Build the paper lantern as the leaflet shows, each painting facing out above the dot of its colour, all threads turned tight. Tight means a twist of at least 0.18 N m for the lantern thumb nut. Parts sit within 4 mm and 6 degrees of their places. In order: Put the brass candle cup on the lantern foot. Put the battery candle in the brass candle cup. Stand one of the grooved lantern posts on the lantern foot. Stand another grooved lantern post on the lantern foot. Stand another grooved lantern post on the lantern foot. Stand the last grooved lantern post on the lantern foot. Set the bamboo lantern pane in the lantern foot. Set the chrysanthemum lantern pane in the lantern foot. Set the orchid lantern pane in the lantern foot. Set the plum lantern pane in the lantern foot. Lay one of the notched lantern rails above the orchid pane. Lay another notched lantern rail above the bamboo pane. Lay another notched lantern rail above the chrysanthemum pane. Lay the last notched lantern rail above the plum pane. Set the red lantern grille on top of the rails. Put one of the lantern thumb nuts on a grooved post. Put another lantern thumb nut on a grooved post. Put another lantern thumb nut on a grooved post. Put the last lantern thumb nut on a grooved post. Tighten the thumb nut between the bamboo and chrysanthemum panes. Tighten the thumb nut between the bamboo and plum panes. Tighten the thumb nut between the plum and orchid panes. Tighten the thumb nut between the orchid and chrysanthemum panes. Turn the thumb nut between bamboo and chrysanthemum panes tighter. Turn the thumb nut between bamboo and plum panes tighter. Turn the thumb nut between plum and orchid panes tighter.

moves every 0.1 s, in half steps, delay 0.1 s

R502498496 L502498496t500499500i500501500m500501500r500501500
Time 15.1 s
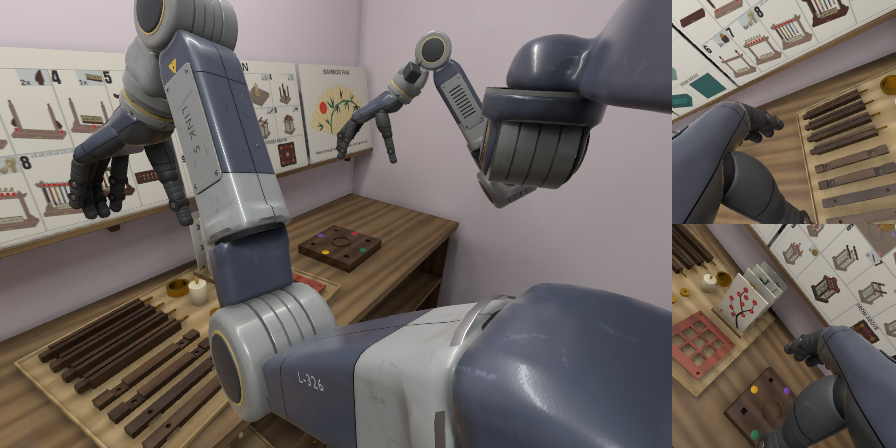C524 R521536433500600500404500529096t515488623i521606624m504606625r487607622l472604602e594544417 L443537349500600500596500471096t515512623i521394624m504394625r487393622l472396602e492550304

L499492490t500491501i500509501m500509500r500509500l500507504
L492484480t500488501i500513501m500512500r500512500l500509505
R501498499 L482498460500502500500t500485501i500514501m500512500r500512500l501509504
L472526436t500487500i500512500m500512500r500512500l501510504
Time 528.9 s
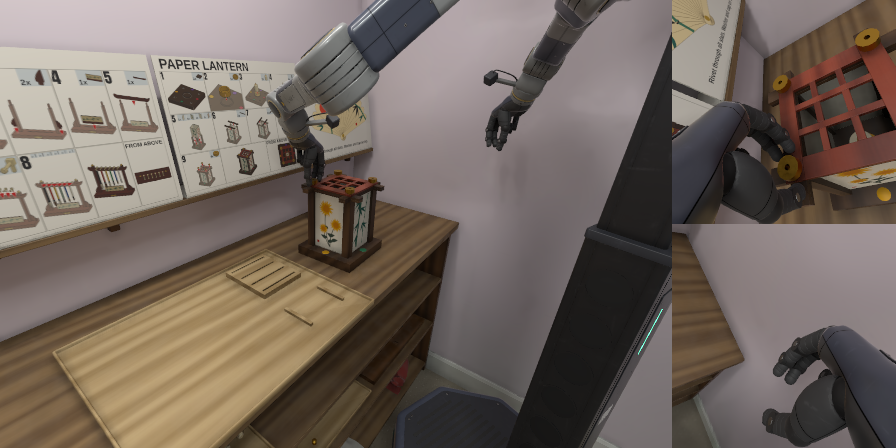C524 R617538486500600500503500600034t515523625i524571626m506571625r490540567l479539560e594461392 L489562470500600499475499403033t516477624i524429625m506430625r490459560l478460555e505495375

L504498502500422500500r500500502l500500502
L501498501500420500500m501500500r500500502
L501498501500416500500r500500502
L501498499499410501500r500501501l501500501
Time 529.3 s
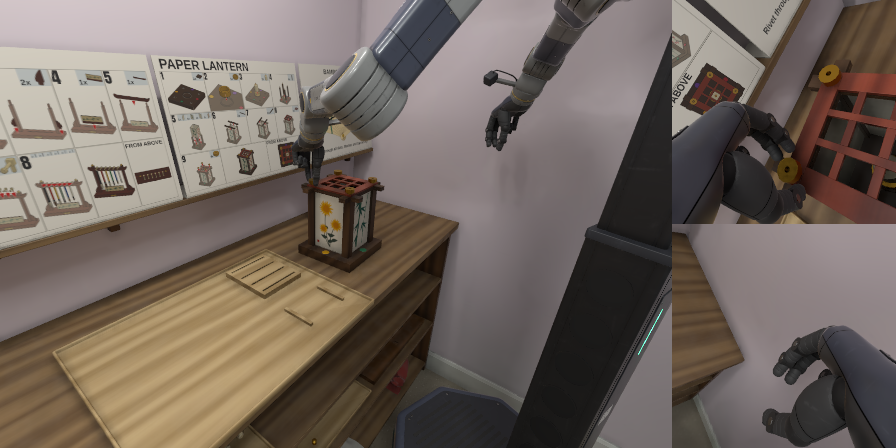C524 R617538487500600500503500600034t515523625i524571626m506571625r490540567l479539560e594461392 L489562471501600500534500406033t516477624i524429625m506429625r490459564l478461558e515504370

L502500496497406503500r500501501e564546550
L502502496497402503500
L500502497499400501500e505508571
L503502497497400500500
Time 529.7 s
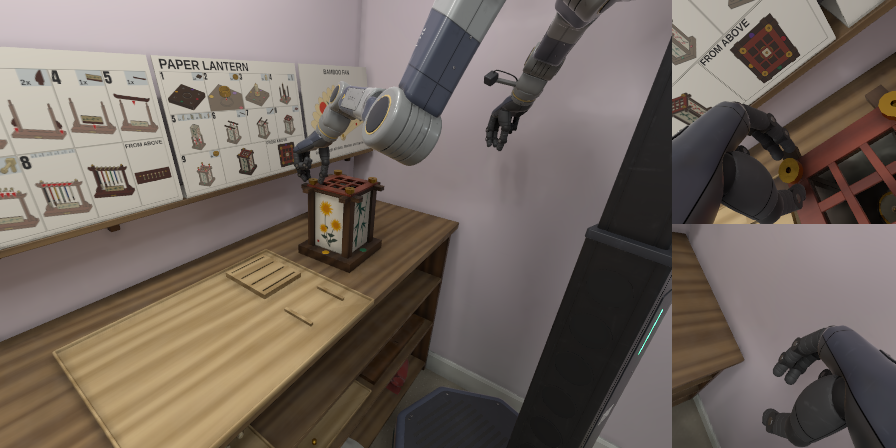C524 R617538487500600500503500600034t515523625i524571626m506571625r490540567l479539560e594461392 L489561471500600501586500450033t516477624i524429625m507429625r490460566l479461559e529514380

L503500497497406500500
L503498497499438501500
L503498497
L504498496497496500500
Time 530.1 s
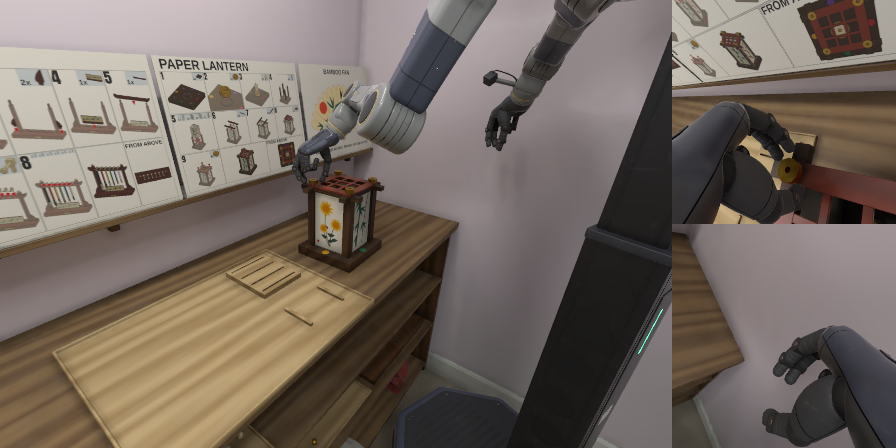C524 R617538487500600500503500600034t515523625i524571626m506571625r490540567l479539560e594460392 L489562471500600501599500511033t516477624i524429625m507429625r490460566l479461559e527512394

hold
hold
hold
L501500501
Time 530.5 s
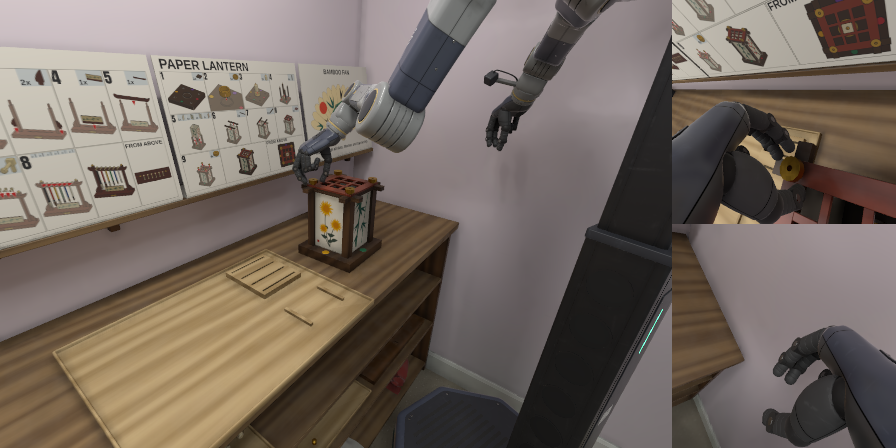C524 R617538486500600500503500600034t515523625i524571626m506571625r490540567l479539560e594460392 L489561470500600500599500512033t516477624i524429625m507429625r490460566l479461559e526512395

Lt499496500i500505500m500504500
hold
Li500505500m500505500
Lt500497500i500505500m500505500
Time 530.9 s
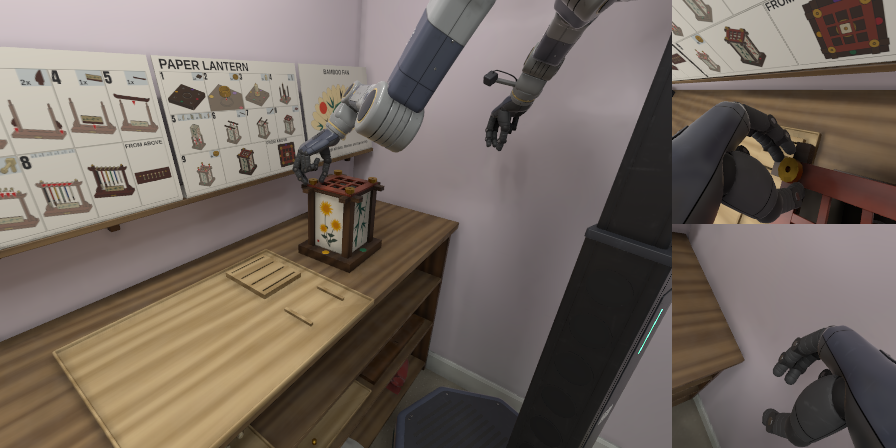C524 R617538487500600500503500600034t515523625i524571626m506571625r490540567l479539560e594460392 L489562471500600500599500512027t515475624i524432625m507432625r490460566l479461559e526512396

Li500505500m500504500
Lt500497500i500505500m500505500
Lt500501500i500501500m499500500
Lt501494499i499503499m499503499r500500499l500500499
Lt502486496i499506497m499506497r500500497l500500497
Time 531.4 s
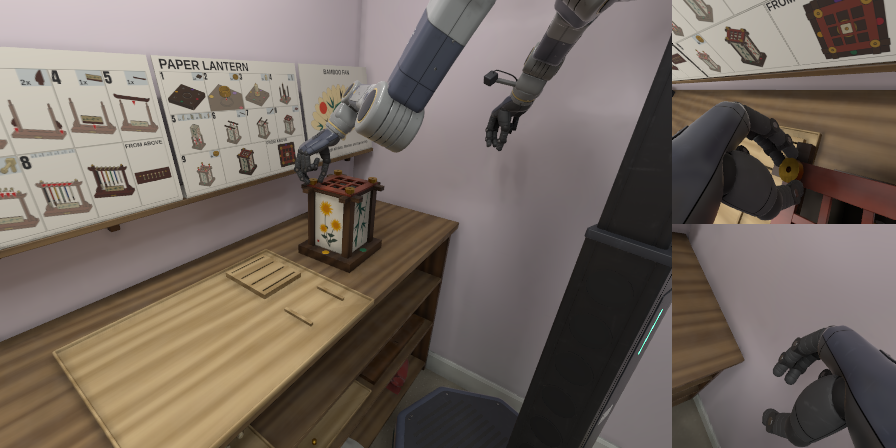C524 R617538487500600500503500600034t515523625i524571626m506571625r490540567l479539560e594460392 L489562470500600500599500512021t515473624i524437626m506437625r490460566l479461559e526512395

Lt502481494i498509497m500509496
L501498499500508500500r500500497l501500497
L501498499500522500500t501482495i498510498m500509497r500500497l501499498e500502479
L501500499500546500500i499510497r500500497l501499498
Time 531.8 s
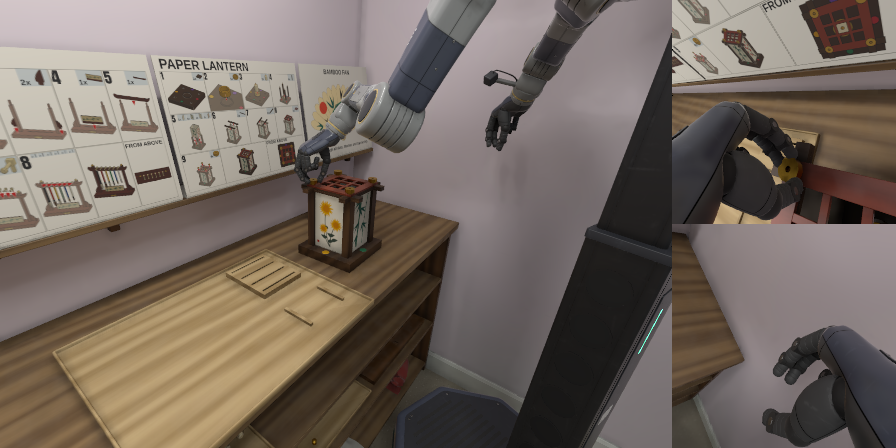C524 R617538487500600500503500600034t515523625i524571626m506571625r490540567l479539560e594460392 L489562470500600499600500505018t516471624i523438625m506438625r490460562l479460555e526512393

L501500499500580500500r500500497l500500498e516512431
L503500497501602499500r500500497l500500498
L504500499501608499500e498494423
L503500500501606501500i498508497r499499498l500499498
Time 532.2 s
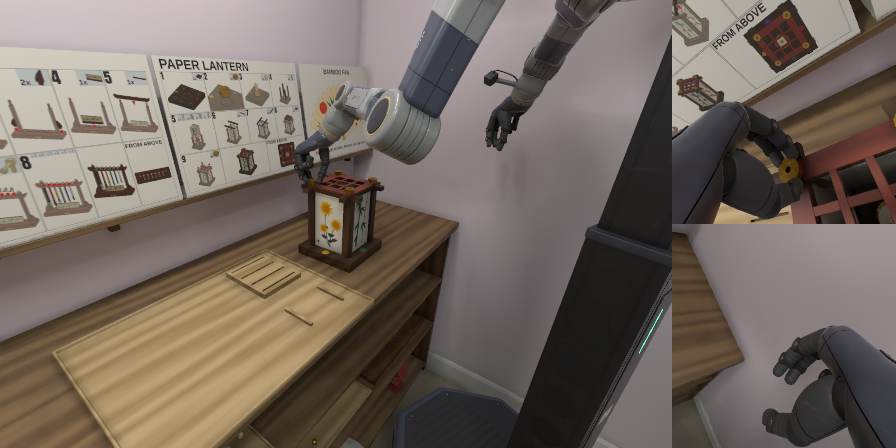C524 R617538487500600500503500600034t515523625i524571626m506571625r490540567l479539560e594461392 L489562470501600499586499448017t515471624i524439625m506438625r491460559l479460553e529514382

L503500500501596501500
L503500500501588499500
L501500499500584497500r500499499l500499499
L501500499499580499500
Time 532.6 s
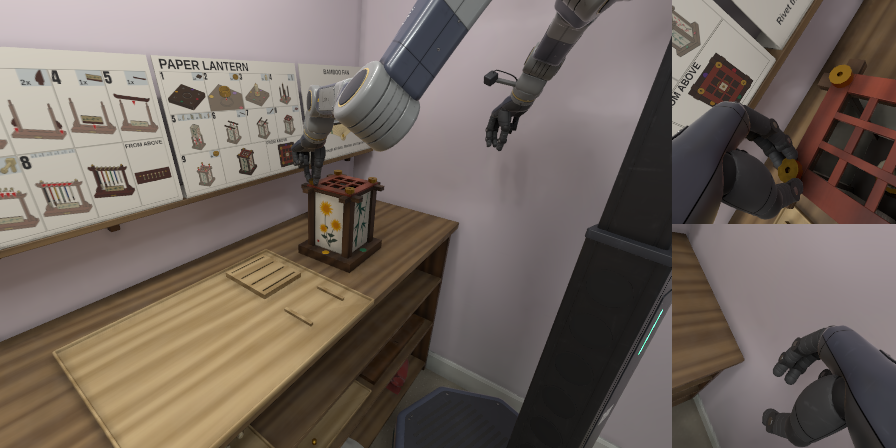C524 R617538487500600500503500600034t515523625i524571626m506571625r490540567l479539560e594461392 L489562470500600499524499403017t515471624i523439625m506438625r490459557l478459551e513502370

L501500499500578500500
L500500497501580499500t500482494r500498499
L501500499501584499500
L501500499499590499500
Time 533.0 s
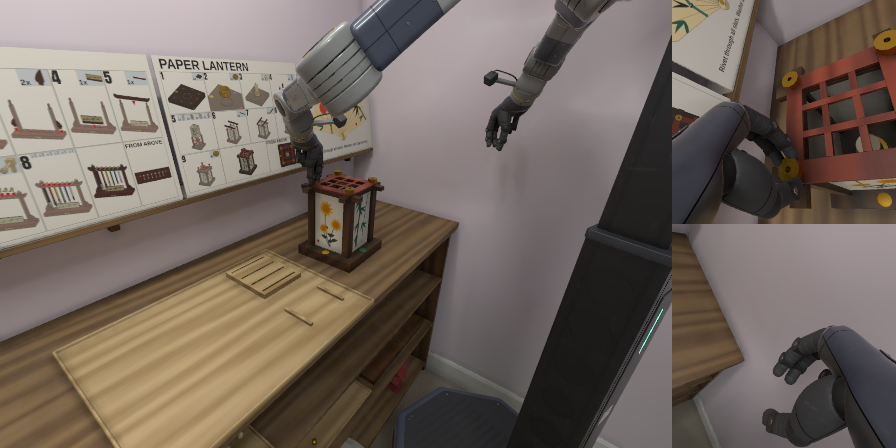C524 R617538487500600500503500600034t515523625i524571626m506571625r490540567l479539560e594461392 L489562470499600499472499404017t515471624i524438625m506438625r490458556l478458551e505495374

L501500499499600499500
L501500501500586497500e476464595
L504498502501546499500
L504498499500514500500
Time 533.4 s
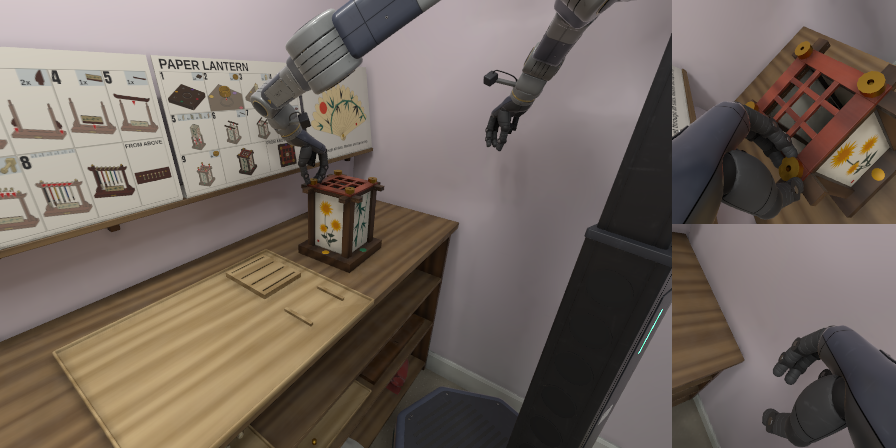C524 R617538487500600500503500600034t515523625i524571626m506571625r490540567l479539560e594461392 L489562471500600500421500439017t516470624i524437625m506439625r490457556l478458551e499489391

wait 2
Lt499490497i499506498m500503498
Lt500499500i500501500m500501500
Lt500501500i500499500m500499500
Lt500502500i500497500m500497500
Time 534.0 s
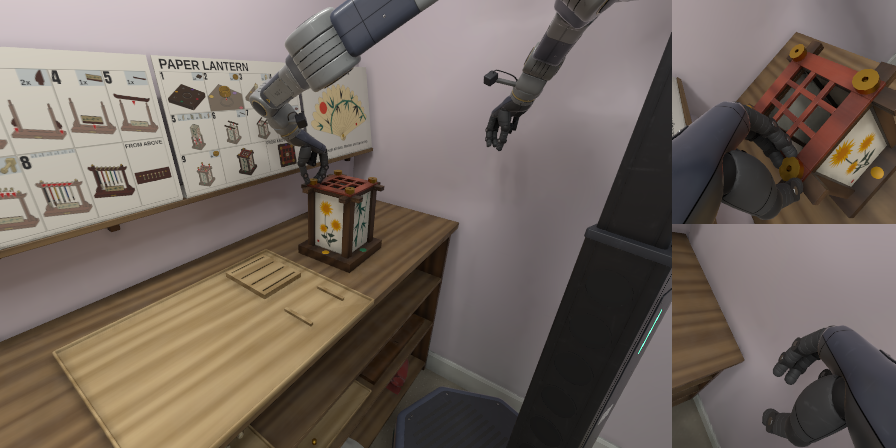C524 R617538487500600500503500600034t515523625i524571626m506571625r490540567l479539560e594461392 L489562471500600500420500440019t515471624i524437625m506439625r490457556l478458551e499488393

Lt500503500i500496500m500496500
Lt500506500i500494500m500492500r500501502l500501501
L503498500t500505500i500495500m500493500r500502504l500502504
Lt500503500r500503505l501503504
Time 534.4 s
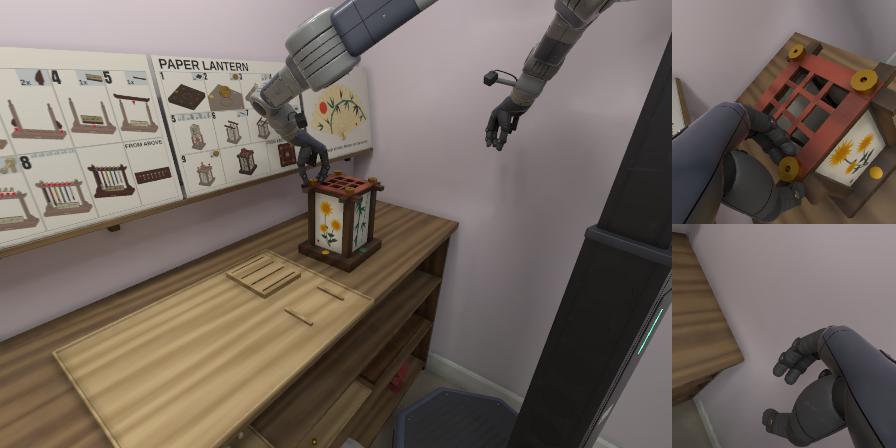C524 R617538487500600500503500600034t515523625i524571626m506571625r490540567l479539560e594461392 L489562470500600499420500440029t515476624i524431625m506432625r490458557l478459552e499488393

Lr500501506l501501505
hold
Lr500500504l500500503
hold
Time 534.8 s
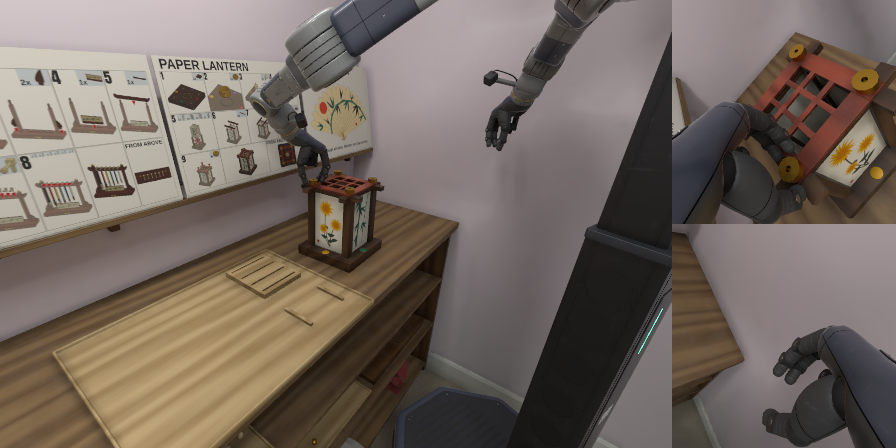C524 R617538487500600500503500600034t515523625i524571626m506571625r490540567l479539560e594461392 L489562470500600499420500440034t515478624i524429625m506429625r490459563l479460557e499488393

Lr500500502l500500502
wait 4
L501498499
hold
L503498497
hold
hold
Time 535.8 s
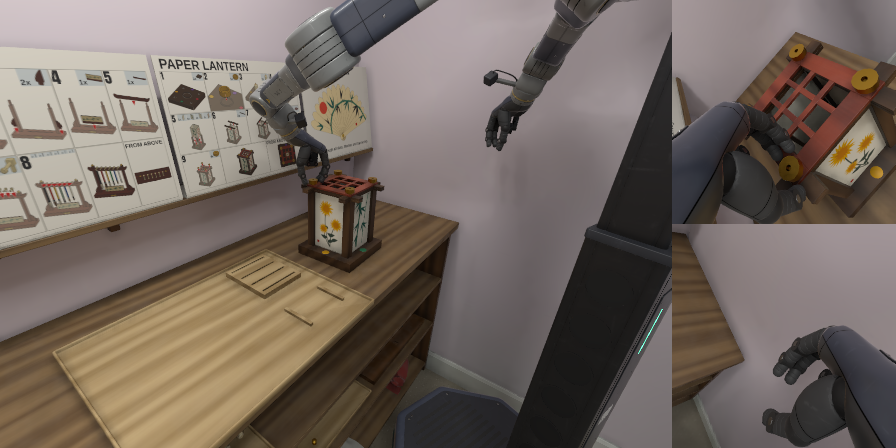C524 R617538487500600500503500600034t515523625i524571626m506571625r490540567l479539560e594461392 L489562470500600500420500440034t515478624i524429625m506429625r490459566l478461559e499488393

L503498500500490500500
L503500500500474500500
L503500497500446500500
L503500497500422500500e519524423
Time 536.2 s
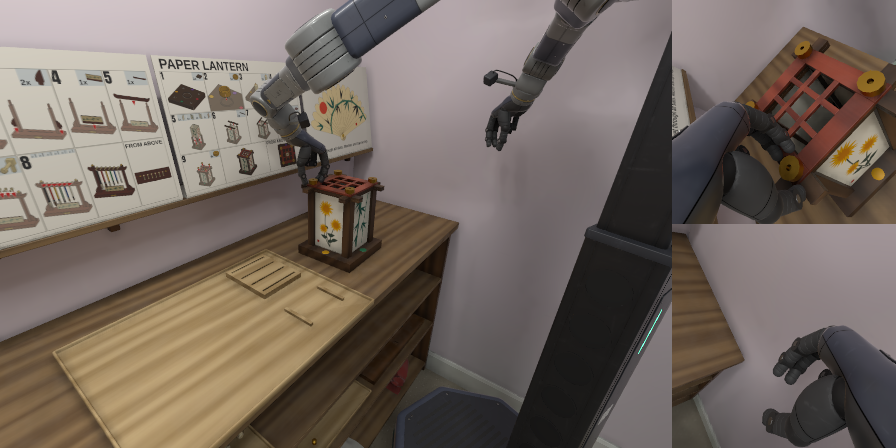C524 R617538487500600500503500600034t515523625i524571626m506571625r490540567l479539560e594461392 L488562470500600499425500433034t515478624i524429625m506429625r490459566l478461559e499489390

L503498497500412503500i500499500
L504498499500412503500e533530435
L504498502500416500500e545542454
L504498502501418499500
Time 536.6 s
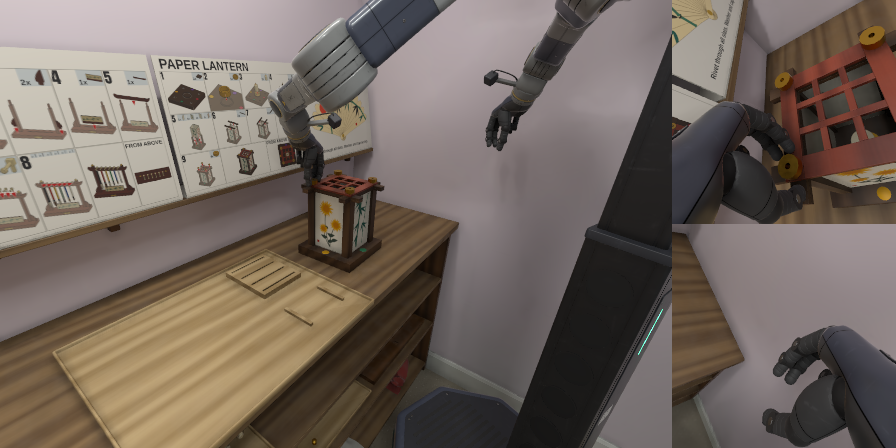C524 R617538486500600500503500600034t515523625i524571626m506571625r490540567l479539560e594461392 L488562470499600499478499402034t515478624i524429625m506429625r490459566l478461559e504495374

L504498502500418500500
L504498502499416501500
L501498499500414503500
L500500497500410503500
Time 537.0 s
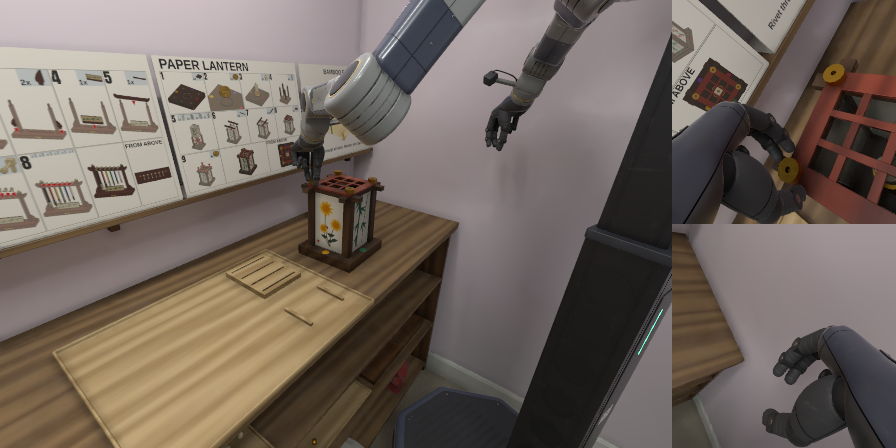C524 R617538487500600500503500600034t515523625i524571626m506571625r490540567l479539560e594461392 L489562471501600499539499408034t515478624i524429625m506429625r490459566l478461559e517505371

L500500497499432501500
L503502497499468501500
L502502496
hold
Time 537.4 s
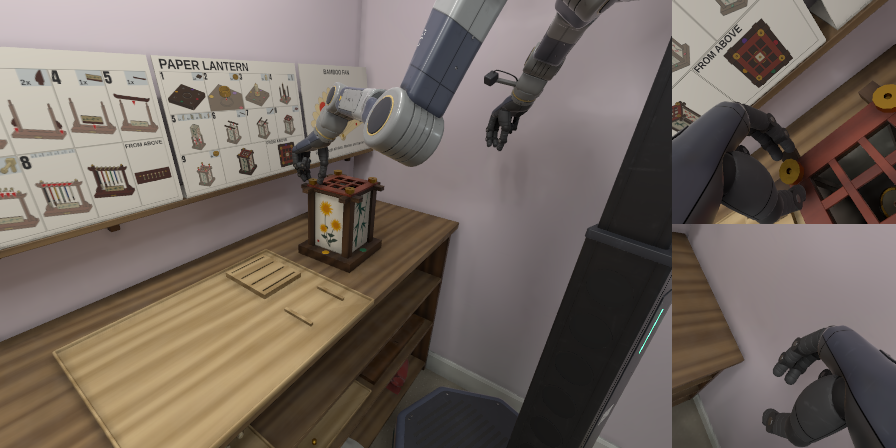C524 R617538487500600500503500600034t515523625i524571626m506571625r490540567l479539560e594461392 L489562471500600501577500436034t515478624i524429625m506429625r490459566l478461559e529514377

hold
hold
Lt500496500i500504500m500504500
hold
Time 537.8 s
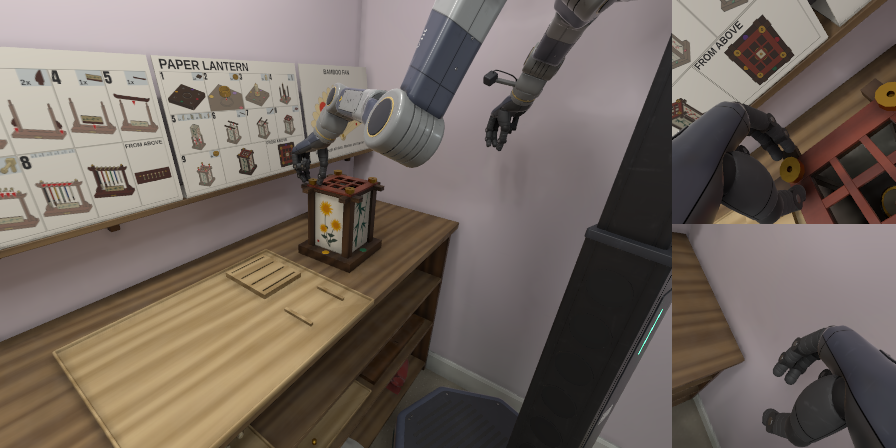C524 R617538486500600500503500600034t515523625i524571626m506571625r490540567l479539560e594461392 L489562470500600500577500436034t515478624i524429625m506429625r490459566l478461559e529514377

Lt500496500i500504500
Lt500497500i500504500m500504500
Lt500497500i500504500
Lt500502500i500505500m500504500
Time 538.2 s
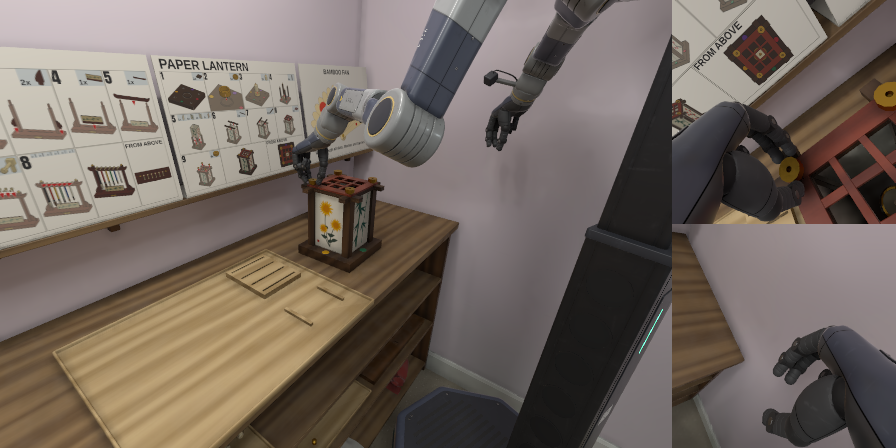C524 R617538487500600500503500600034t515523625i524571626m506571625r490540567l479539560e594461392 L489562470500600500577500436025t515474624i524433625m506434625r490459566l478461559e529514377

Li500505500m500504500
Li500505500
Li500499500m500504501
Lt500498500i500502499m501500500
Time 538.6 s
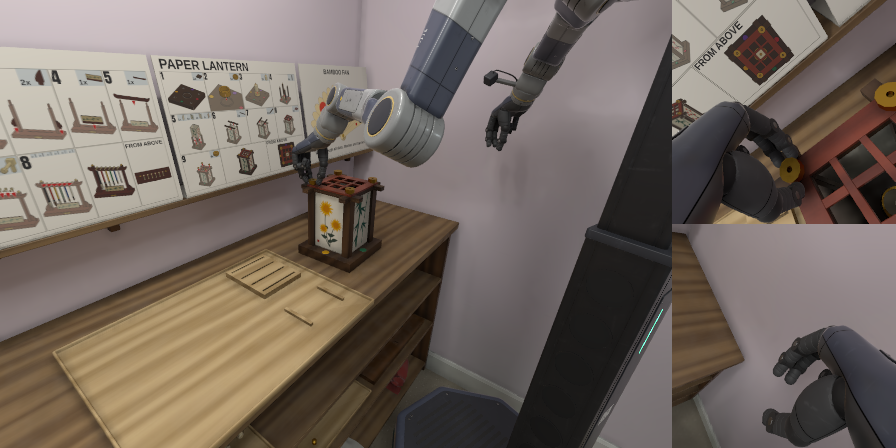C524 R617538487500600500503500600034t515523625i524571626m506571625r490540567l479539560e594461392 L488562470500600500577500436022t515475624i524438626m506438625r490459566l478461559e529514377

Lt501487498i499507498m500505498r500500498l500500499
Lt502478494i498512496m499509495r500500497l501500497
L504498499500502500500t502478493i498512496m499510495
L504500499500506500500t502477493i498514496m500512495r500500497l501499497
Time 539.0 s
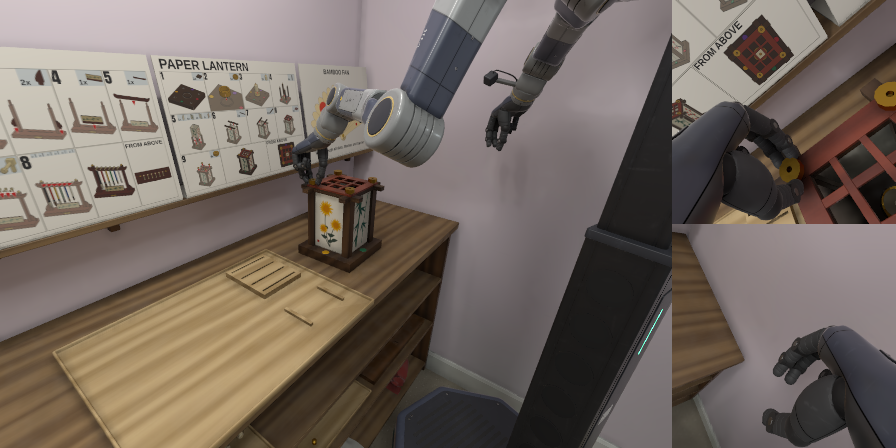C524 R617538487500600500503500600034t515523625i524571626m506571625r490540567l479539560e594461392 L489562470500600500577500436018t515472624i524439625m506439625r490459564l479461557e529514377

L503500497500516500500i498515495r500500497
L503500497500534500500t502477492l500500498
L504500499500550500500t502474490i496516494m499513494r500500497l500500498e456472475
L506500500499558499500t503471489i496518493l500500498
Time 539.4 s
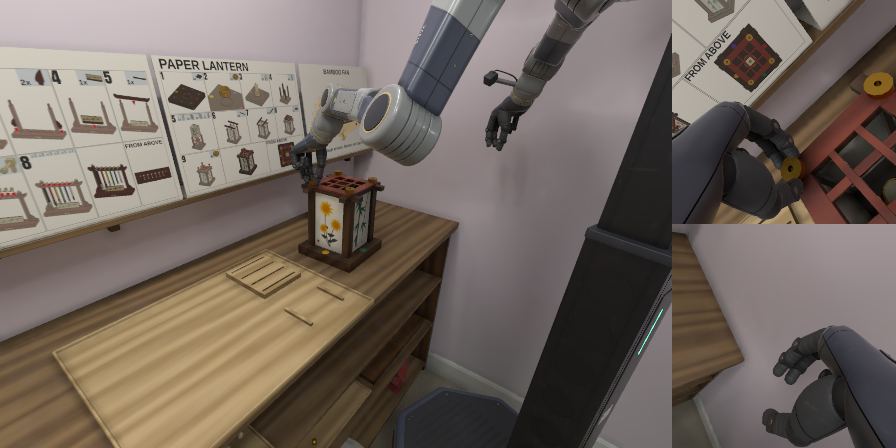C524 R617538487500600500503500600034t515523625i524571626m506571625r490540567l479539560e594461392 L488562470500600500564500423016t515471624i525439626m507441624r490460561l479460555e527512374

L506500500500556500500t503471488i496519492r500499497l500499498
L507500499500534500500l500499498
hold
Lt500471488i496521492r499499498l500499499
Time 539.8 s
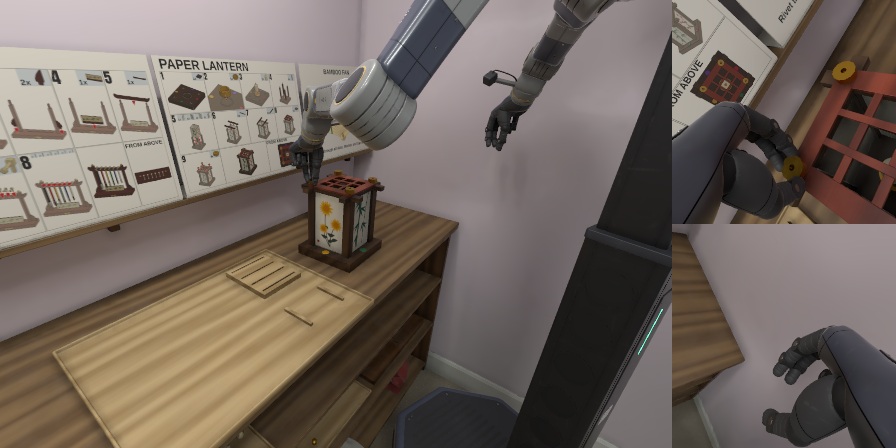C524 R617538487500600500503500600034t515523625i524571626m506571625r490540567l479539560e594461392 L488562470499600500537500407015t518470624i524438626m507443624r490459557l479459552e517505370

hold
L504498499500500500500
hold
Lt499471488m499509495r500499500
hold
L503498500500500500500
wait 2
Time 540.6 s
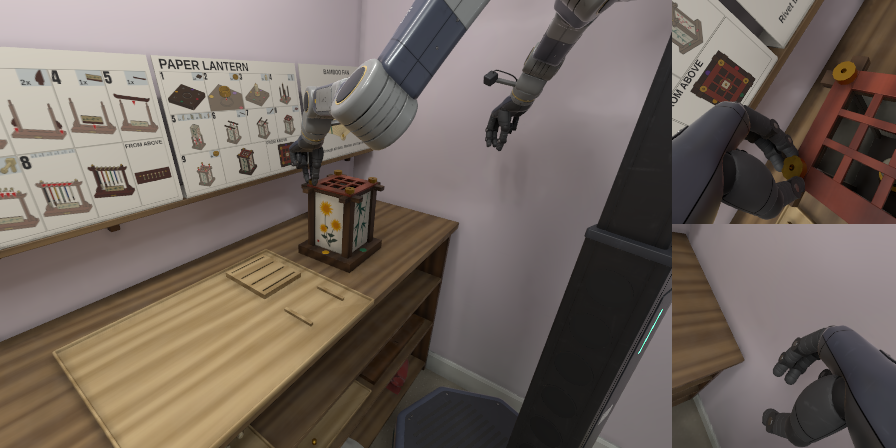C524 R617538487500600500503500600034t515523625i524571626m506571625r490540567l479539560e594461392 L488562470500600500538500407015t518470624i524438626m506443624r490457556l478458551e517505370

Lt498471488m499508496
Lt498475491i497519493m499508497
L504498499t499488496i498509497m500503498
L507500499t501500500i500499500m501500500
L507500499499494499500t502502500i499498500m501499499
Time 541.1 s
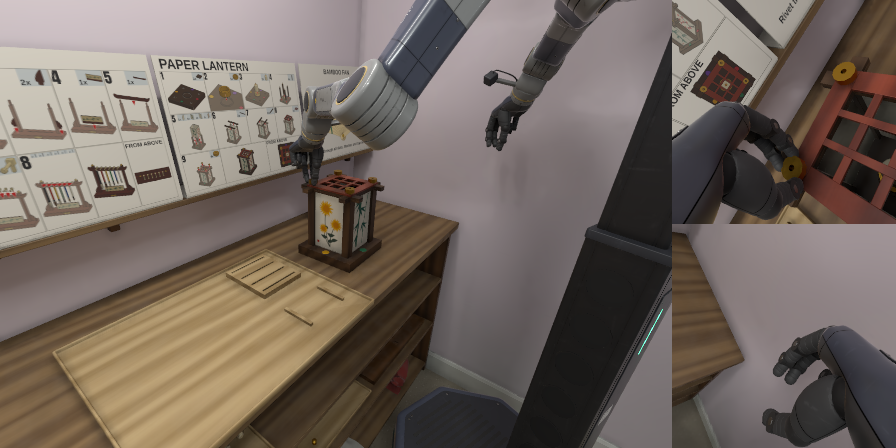C524 R617538487500600500503500600034t515523625i524571626m506571625r490540567l479539560e594461392 L488562470500600500538500407016t516471624i524438626m506442624r490457556l478458551e517505370

L507500499499482499500t501503500i500497500m500498500
L508500500500456500500t501503500i500496500m500497500
L508500500499426501500t500508500i500490500m500489500r500502502l500501501
L506500500499408501500t499506500i500491499m500488500r500501504l501502505e557538551
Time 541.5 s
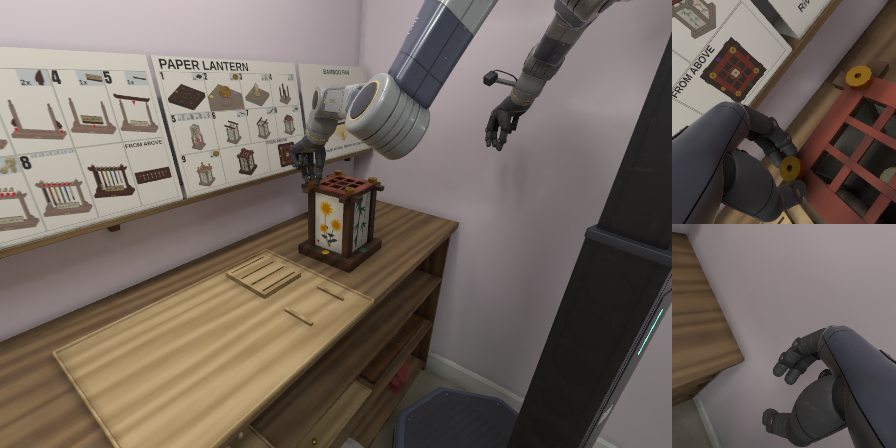C524 R617538486500600500503500600034t515523625i524571626m506571625r490540567l479539560e594461392 L489562470501600500559500419024t517474624i524434626m507438625r490457556l478458551e522509372

L501498499499406501500t498502500i499496499m500490500r500501503l500501503
L499498499500432503500m500497501r500501506l501501505
L500498500500470503500i500501500m500501500r500501505l500501504
L500498497i500501500m500502500r500500504
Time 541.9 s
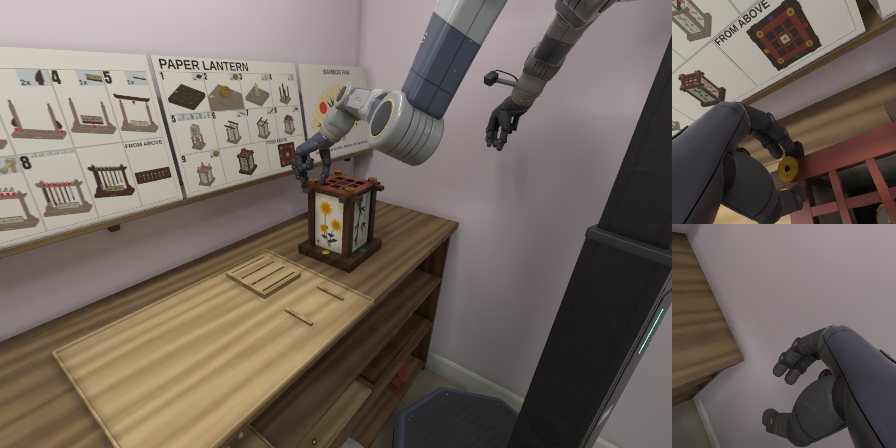C524 R617538487500600500503500600034t515523625i524571626m506571625r490540567l479539560e594461392 L489562470500600500593500463036t516478624i523427625m507427625r490460562l479460557e530515382

Lr500500502
Lr500500502l501500501
hold
Lt500496500i500504500m500504500
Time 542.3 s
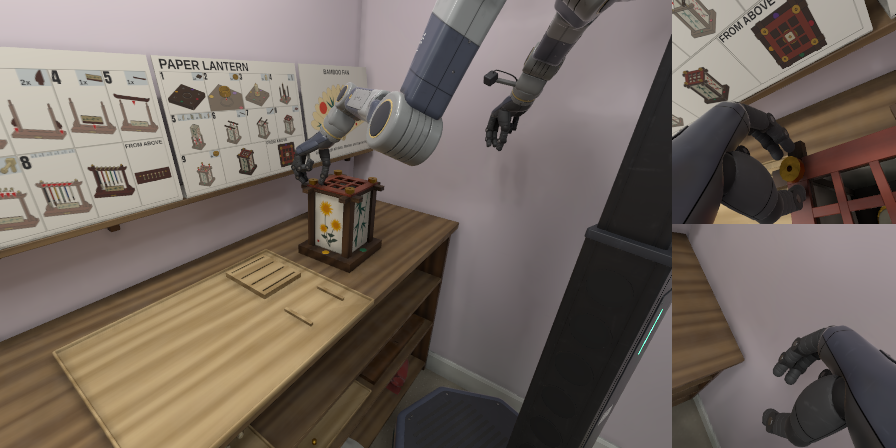C524 R617538486500600500503500600034t515523625i524571626m506571625r490540567l479539560e594460392 L489562470500600500593500464034t515478624i524428625m507428625r490460566l479461559e530515383

hold
Li500504500m500504500
Lt499497500i500504500m500504500
Li500504500m500504500
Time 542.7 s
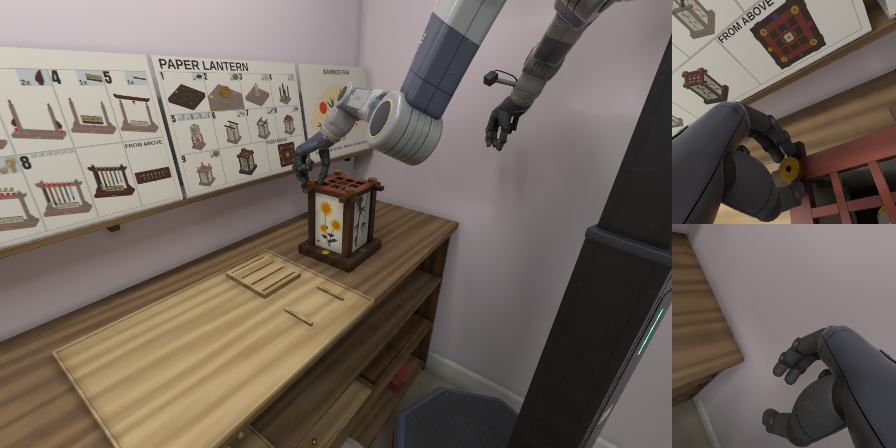C524 R617538487500600500503500600034t515523625i524571626m506571625r490540567l479539560e594461392 L489562470500600499593500463026t516474624i524433625m507433625r490460566l479461559e530515383

Lt500497500i500504500m500504500
Lt500497500i500504500m500504500
Lt500501500i500504500m500504500
Li500499500m500505500
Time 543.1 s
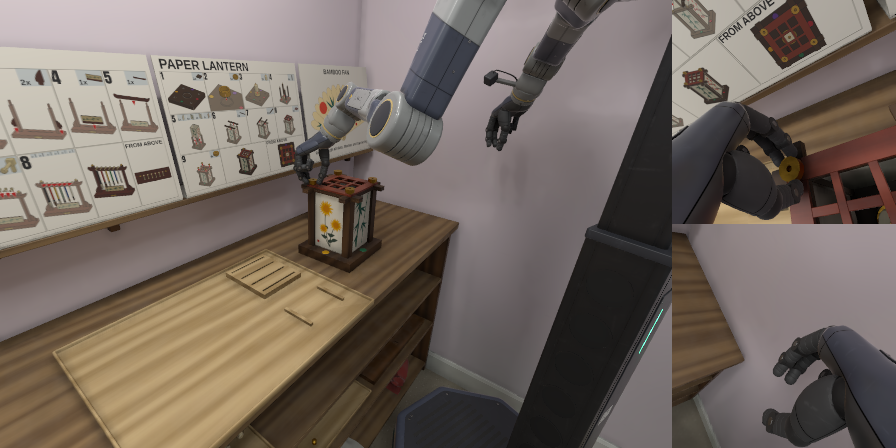C524 R617538487500600500503500600034t515523625i524571626m506571625r490540567l479539560e594460392 L489562470500600499593500463020t515473624i524437626m507438625r490460566l479461559e530515383

Lt500497500i500501500m500501500
Lt501484496i499507498m499505497r500500498l500500499
Lt502477493i498511496m499509495r500500497l500500497
Lt502480494i498510497r500500497
L503498500500506500500t503479493i498511496m500509496r500500497l501500497
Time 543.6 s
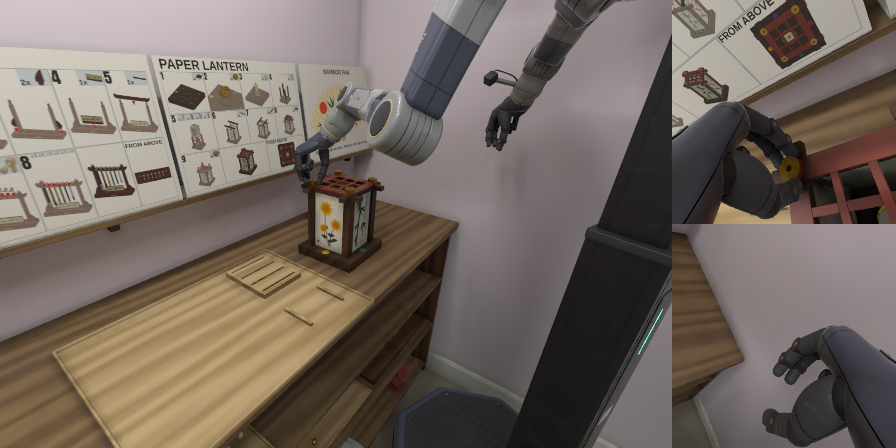C524 R617538487500600500503500600034t515523625i524571626m506571625r490540567l479539560e594460392 L489562470500600499593500463016t515470624i523438625m506440624r490460564l479461557e530515383

L503498500500518500500r500500497
L503498500500536500500r500500497l501499498e498498474
L503498500500552500500t501479493r500500497l500500498
L503498500501558499500t500477492i499513496m499509496l500500498e480488464
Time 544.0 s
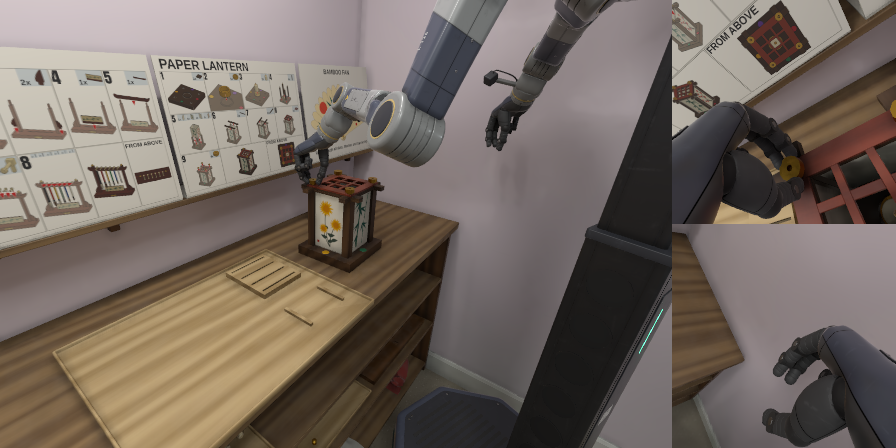C524 R617538487500600500503500600034t515523625i524571626m506571625r490540567l479539560e594461392 L488562470500600499584499446016t517470624i523437625m506441624r490460560l479460555e530515380

L504498502501552499500t499474490i498516495m499509496r500499497l500500498
L506498500501530501500t498471488i498518494m499510495l500499498
L504498499501510501500t497471488
Lr500499499l500499499
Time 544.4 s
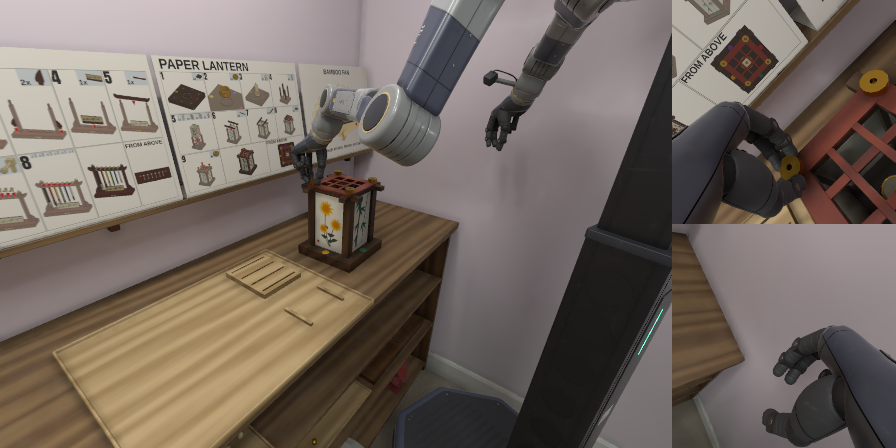C524 R617538487500600500503500600034t515523625i524571626m506571625r490540567l479539560e594461392 L489562470500600500565500424014t519469624i524437626m505442624r490459557l479459552e527512374

Lt496472488i497518493m501510495l500499499
Lt497481494i498512496m501507497
Lt499496499i499503499m500502499l500501500
L504498502500496500500t500501500i500499500m499499500r500501500l500501501
L504498502500486500500t500502500i500497500m499498500
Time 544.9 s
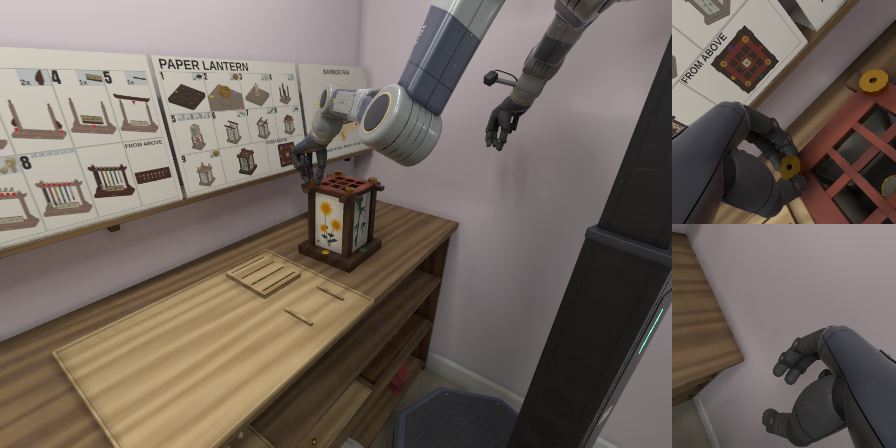C524 R617538487500600500503500600034t515523625i524571626m506571625r490540567l479539560e594461392 L489562470500600500565500424016t520470624i525436626m505442624r490458557l478459551e527512374

L503498500500474500500t499503500i500496500m500496500
L503498500500460500500t499504500i500495500m500493500r500500501
L503498500499450501500t497507500i500495500m501489501r500501502l501502502e510506532
L503500497499446501500t497505500i499497500r500499505l501501505
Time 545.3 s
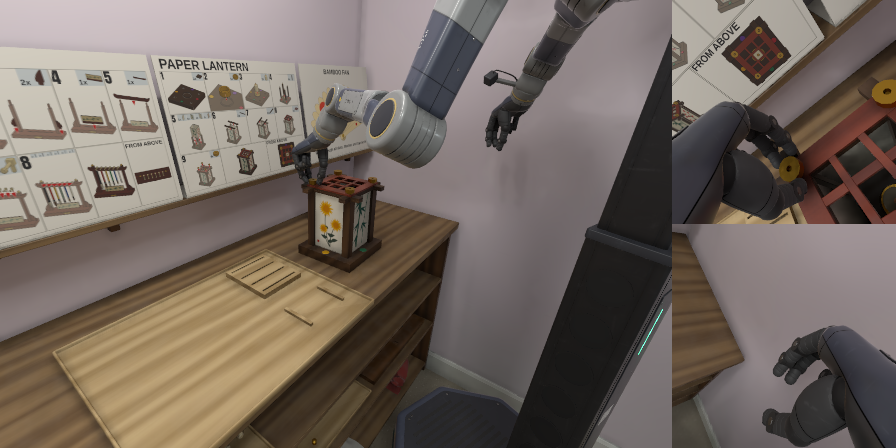C524 R617538487500600500503500600034t515523625i524571626m506571625r490540567l479539560e594461392 L489562470500600500578500438024t519473624i525432626m504437624r490459557l478460552e530514377

L501498499500452500500t497502500r500500504
L501498499500472500500m501499500l500500503
L501498499r499500502l500500502
Ll500500502
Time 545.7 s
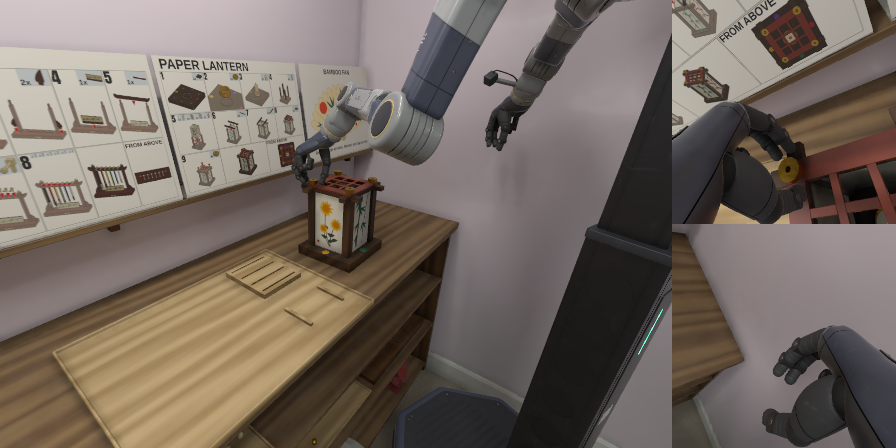C524 R617538487500600500503500600034t515523625i524571626m506571625r490540567l479539560e594460392 L489562470500600500594500466034t516478624i524429626m505429625r491459562l479461557e531515383

Lr500500502
Lt500496500i500506499m500505500r500501503l500500502
hold
Lt500496500i500505500m500505500
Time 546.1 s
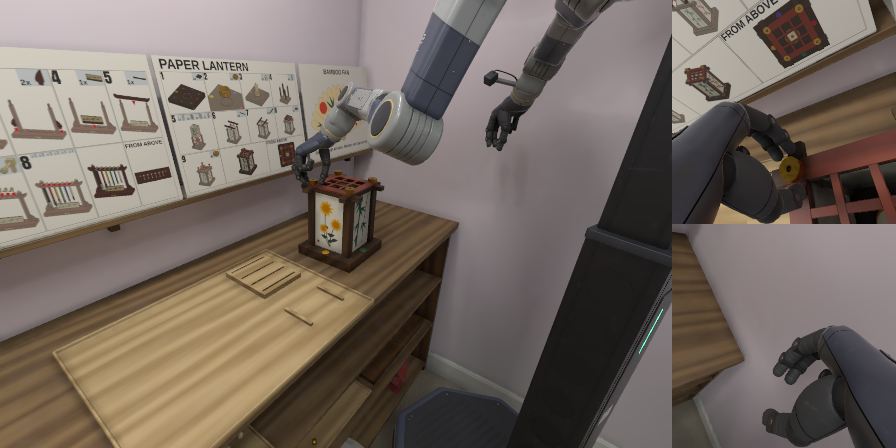C524 R617538487500600500503500600034t515523625i524571626m506571625r490540567l479539560e594460392 L489562470500600500594500466029t516476624i524432625m506431625r490460565l478461559e531515383

Lt499497500i500504500m500505500
Lt499497500i500504500m500505500
Lt500501500i500505500m500505500
Li500499500m500505500
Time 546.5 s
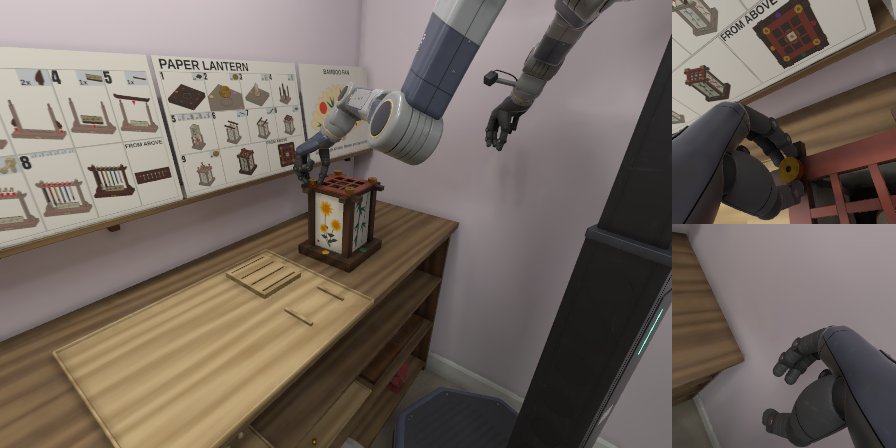C524 R617538487500600500503500600034t515523625i524571626m506571625r490540567l479539560e594460392 L489562470500600500594500466021t515473624i524437625m506437625r490460566l478461560e531515383

Lt500497500i500501500m500501500
Lt501484496i499507498m500506497r500499498l501500498
Lt502475492i498512496m500510494r500500497
L504498499500502500500r500500497l501500497
L503498500500506500500t503478493i498512496m499511495r500500497
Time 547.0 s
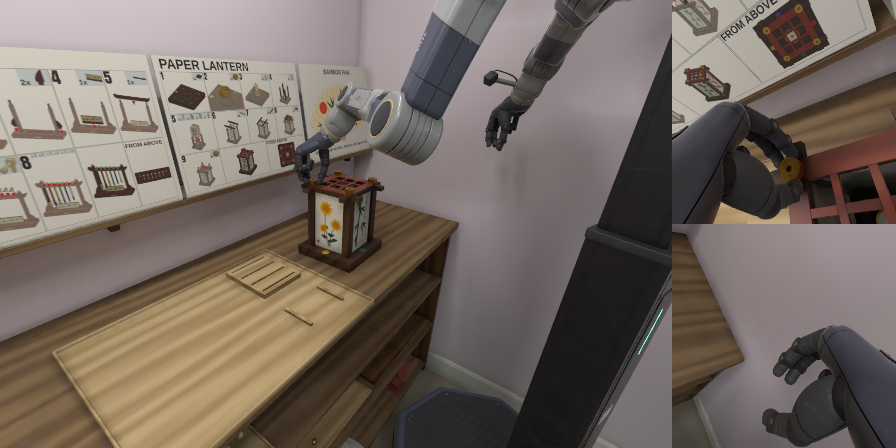C524 R617538487500600500503500600034t515523625i524571626m506571625r490540567l479539560e594460392 L489562470500600500594500466017t515471624i524438625m506440625r490460564l479461558e531515383

L503498500500520500500r500500497l501499497
L503498500500550500500r500500497e496498466
L503498500500576500500m500509496r500500497l500500498
L504498499500586500500t500475491i498514495m500509496r500499497l500500498e461476452
